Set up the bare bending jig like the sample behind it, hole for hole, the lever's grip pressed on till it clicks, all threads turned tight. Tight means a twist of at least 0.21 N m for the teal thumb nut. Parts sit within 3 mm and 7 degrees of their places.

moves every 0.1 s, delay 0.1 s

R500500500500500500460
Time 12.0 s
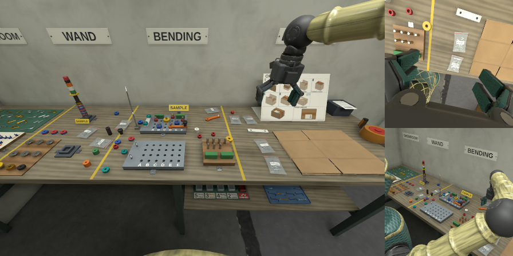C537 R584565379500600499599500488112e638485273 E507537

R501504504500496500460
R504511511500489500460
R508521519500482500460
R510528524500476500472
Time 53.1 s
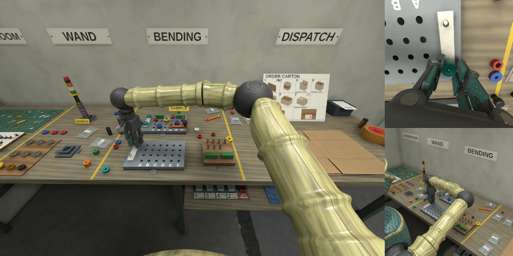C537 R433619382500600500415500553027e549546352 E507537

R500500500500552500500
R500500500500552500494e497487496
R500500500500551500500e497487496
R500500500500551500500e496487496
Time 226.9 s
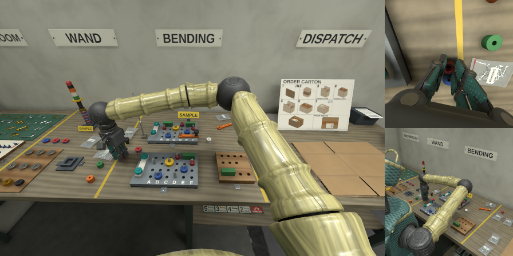C537 R418626366500600500409500541020e537549366 E491537

R500494500
hold
hold
R502487499e503498500
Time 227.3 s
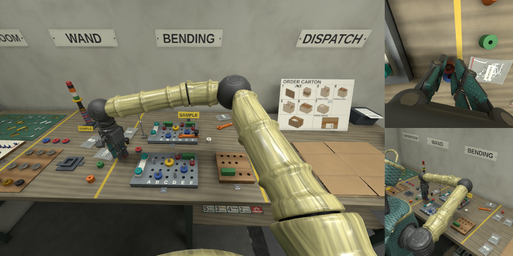C537 R418624367500600500409500541020e537548366 E491537

R505474498500501500500e509491499
R515469496500510500500
R524471494500519500500
R531478492500526500500e530480497
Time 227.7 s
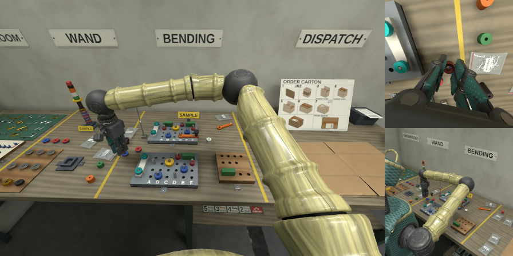C537 R425612365500600501416499554020e544540365 E491537

R535487491499531500500e534484497
R537494491499533500500e535484496
R538497490499532500500e535485495
R538500490499532500500e535487494
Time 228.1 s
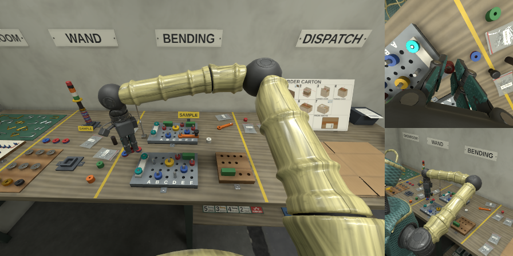C537 R440608361499600501451499587020e560533363 E491537

R538502491499533499500e534488493
R536503491499531499500e532489493
R534506491499528500500e530491493
R523509494500518500500e521497496
